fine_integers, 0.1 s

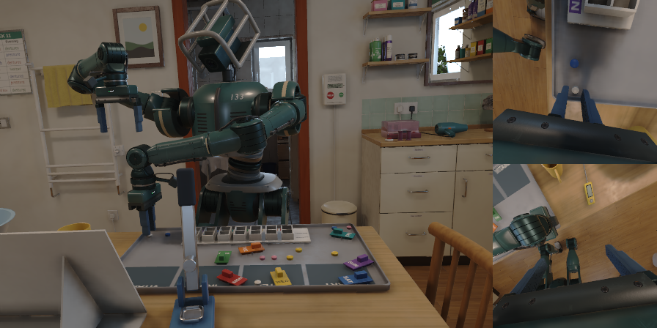R 351 -224 1111, 0 0 -100, 0 -100 0, 110. L 409 -127 829, 0 0 -100, 99 10 0, 24. Base. Camera 1239 435 1191, -94 -30 -19, -29 95 -5
35138,-22370,111142,-31415,-6,-10,11000,40917,-12744,82934,-21041,-23287,1,2400,0,0,0

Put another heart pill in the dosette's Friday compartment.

35142,-22372,111138,-31414,-4,-7,11000,40979,-12665,82534,-21080,-23265,8,2400,-14,7,0
